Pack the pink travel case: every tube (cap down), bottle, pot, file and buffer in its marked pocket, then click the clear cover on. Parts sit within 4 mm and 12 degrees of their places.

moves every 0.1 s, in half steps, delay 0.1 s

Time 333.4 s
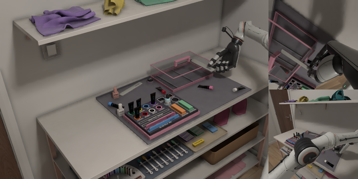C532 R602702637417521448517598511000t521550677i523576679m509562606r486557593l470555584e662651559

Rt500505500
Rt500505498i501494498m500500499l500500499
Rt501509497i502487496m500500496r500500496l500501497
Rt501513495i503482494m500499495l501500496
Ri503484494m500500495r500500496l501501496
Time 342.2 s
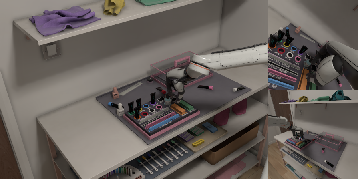C532 R544700562498599513454488588023t521535677i522597678m509562605r486557594l470555584e660620494

R619498555498500499500
R616500556498498499500
R615504558
R613506557499498497500
R611510560497496498500
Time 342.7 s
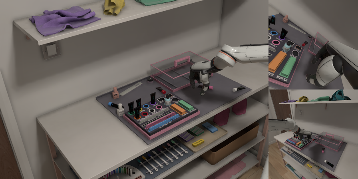C532 R575701577498599511452489587025t521534677i521599678m509562605r486557594l470555584e679620484

R612512563497496498500
R613512564497496498500
R612512563497496498500
R609514563497496498500
R609514563498496496500
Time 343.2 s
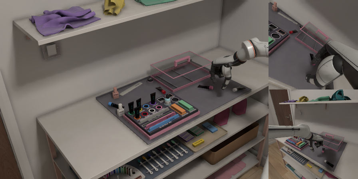C532 R605704593497600506448493585025t521534677i521599678m509562605r486557594l470555584e678621476

R612514563498496496500
R606514560498494496500
R585512549
R559508533499498497500
R528504515
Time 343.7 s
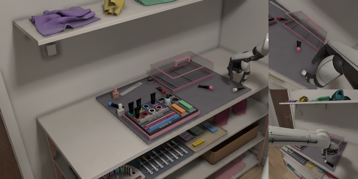C532 R633708608497600503444496583026t521534677i521599678m509562605r486557594l470555584e671620483

hold
R498500499
hold
hold
hold
